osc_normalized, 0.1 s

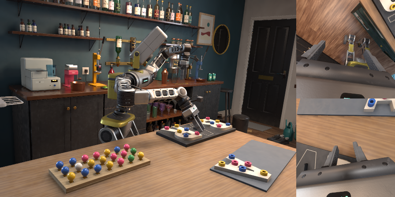R 522 -297 92, 61 -6 -79, -9 -100 0, 42. L 314 254 284, 0 0 -100, 0 -100 0, 110. Base. Camera 619 -1512 473, -30 93 -20, 95 31 6

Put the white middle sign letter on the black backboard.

[0.094, -0.119, -0.001, 0.000, -0.016, 0.011, 0.24, 0.000, 0.000, 0.000, 0.000, 0.000, 0.000, -1.00, 0.000, 0.000, 0.000]
